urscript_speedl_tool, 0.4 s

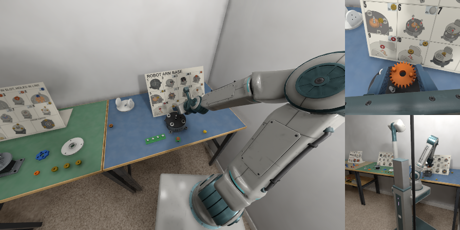R 37 506 523, -40 66 63, 84 -1 55, 51. Base. Head 2 48. Camera 643, 0 74 67, 100 0 0

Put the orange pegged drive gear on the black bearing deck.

speedl(in_tool([-0.074, -0.056, 0.007, 0.20, 0.06, -0.15]), a=5)
rq_move(160)
set_base([0.000, 0.000, 0.000])
set_head([0.00, 0.00])
